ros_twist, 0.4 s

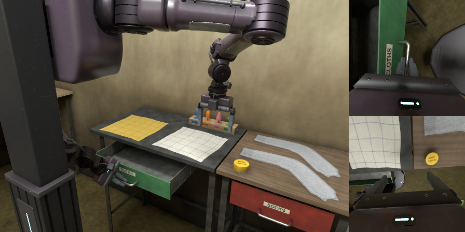R 394 -327 959, 0 0 -100, 0 -100 0, 110. L 210 -5 693, 57 -30 -76, -80 -1 -60, 10. Base. Camera -430 -634 1327, 80 48 -36, 51 -86 1

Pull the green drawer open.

right_twist: {linear: {x: 0.000, y: 0.000, z: 0.000}, angular: {x: 0.00, y: 0.00, z: 0.00}}
right_gripper: {position: 0.110}
left_twist: {linear: {x: -0.184, y: 0.002, z: -0.001}, angular: {x: 0.00, y: 0.65, z: 0.01}}
left_gripper: {position: 0.000}
cmd_vel: {linear: {x: 0.000, y: 0.000}, angular: {z: 0.000}}
